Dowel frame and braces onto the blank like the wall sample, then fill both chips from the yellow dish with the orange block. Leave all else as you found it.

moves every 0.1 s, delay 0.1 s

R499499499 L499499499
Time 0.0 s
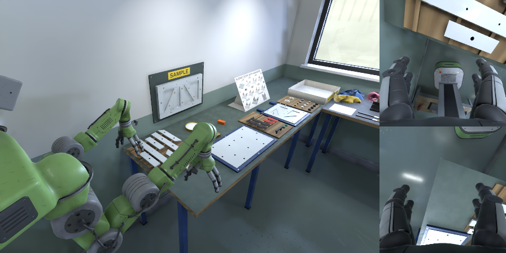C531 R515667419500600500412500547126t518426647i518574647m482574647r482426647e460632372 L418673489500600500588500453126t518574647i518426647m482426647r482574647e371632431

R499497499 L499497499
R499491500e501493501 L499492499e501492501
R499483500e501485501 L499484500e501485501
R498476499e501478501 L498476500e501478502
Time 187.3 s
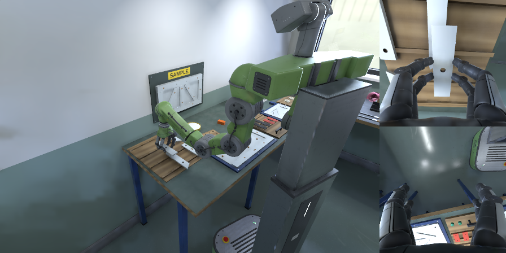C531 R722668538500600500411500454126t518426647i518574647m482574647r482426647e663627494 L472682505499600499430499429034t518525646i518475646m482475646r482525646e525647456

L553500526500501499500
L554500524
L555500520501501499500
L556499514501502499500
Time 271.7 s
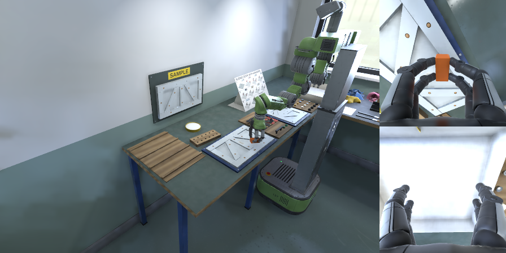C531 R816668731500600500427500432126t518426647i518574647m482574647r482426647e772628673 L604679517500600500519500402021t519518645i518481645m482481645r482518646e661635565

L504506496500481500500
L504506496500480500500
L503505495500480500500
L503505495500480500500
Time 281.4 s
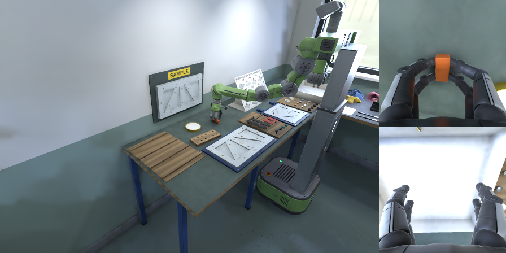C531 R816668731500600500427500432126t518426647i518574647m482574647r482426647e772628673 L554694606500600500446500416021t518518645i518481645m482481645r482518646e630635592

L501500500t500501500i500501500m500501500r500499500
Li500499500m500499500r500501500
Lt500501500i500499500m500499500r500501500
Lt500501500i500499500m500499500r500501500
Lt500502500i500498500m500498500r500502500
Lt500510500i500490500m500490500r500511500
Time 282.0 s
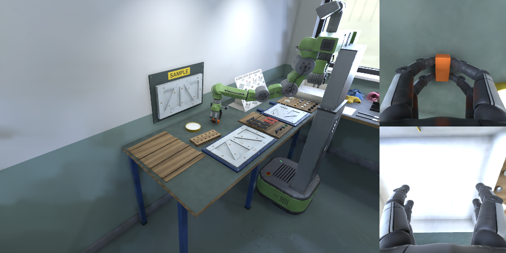C531 R816668731500600500427500432126t518426647i518574647m482574647r482426647e772628673 L554694606500600500446500416027t518522646i518478646m482477646r482521647e630635592

Lt500517500i500485500m500485500r500518499
Lt500513501r500515500
Lr500508500
hold
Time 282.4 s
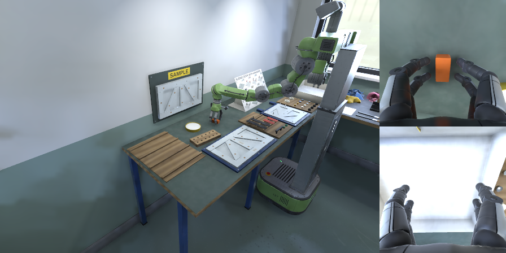C531 R816668731500600500427500432126t518426647i518574647m482574647r482426647e772628673 L554695607500600500446500416056t518537647i518465646m482464646r482537646e630635592

Li500498501m500499501
L501493499
L501484499
L504472498
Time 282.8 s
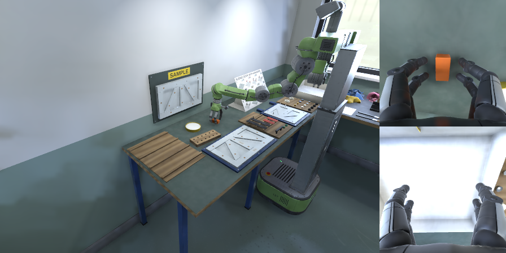C531 R816668731500600500427500432126t518426647i518574647m482574647r482426647e772628673 L554692606500600500446500416060t518538647i518462647m482462647r482538647e630634592

L510462497
L523462495
L538472493
L547481491
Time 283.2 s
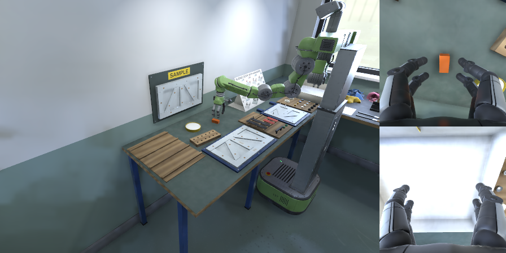C531 R816668731500600500427500432126t518426647i518574647m482574647r482426647e772628673 L562678605499600500446500416060t518538647i518462647m482462647r482538647e637632591

L549485491
L543487492
L534491494
L521494495
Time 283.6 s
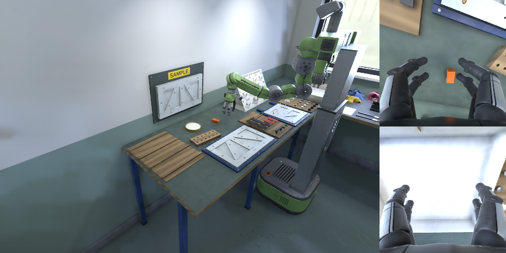C531 R816668731500600500427500432126t518426647i518574647m482574647r482426647e772628673 L580672601498600500446499416060t518538647i518462647m482462647r482538647e653633588

hold
hold
hold
hold
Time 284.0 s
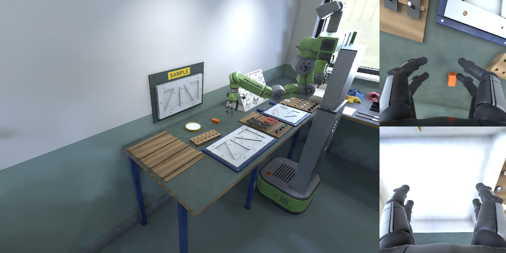C531 R816668732500600500427500432126t518426647i518574647m482574647r482426647e772628673 L582672601500600500446500416060t518538647i518462647m482462647r482538647e654632588

hold
hold
L502500499
L502500498
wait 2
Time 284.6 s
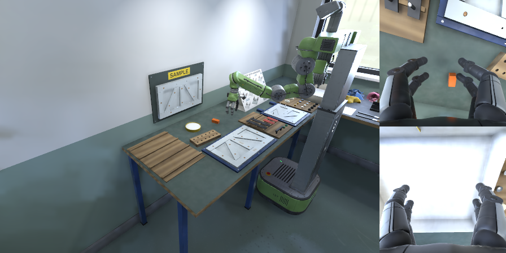C531 R816668732500600500427500432126t518426647i518574647m482574647r482426647e772628673 L582672601500600500446500416060t518538647i518462647m482462647r482538647e655632587

hold
hold
hold
hold
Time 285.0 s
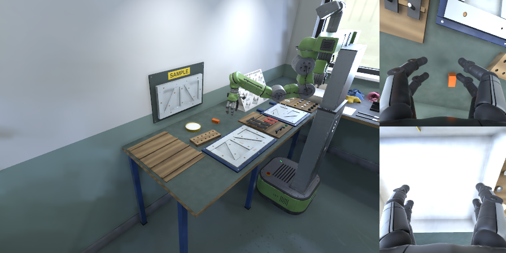C531 R816668732500600500427500432126t518426647i518574647m482574647r482426647e772628673 L582672601500600500446500416060t518538647i518462647m482462647r482538647e655632587

hold
hold
hold
hold
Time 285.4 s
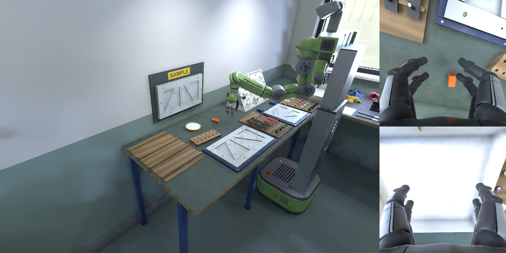C531 R816668732500600500427500432126t518426647i518574647m482574647r482426647e772628673 L582672601500600500446500416060t518538647i518462647m482462647r482538647e655632587

done
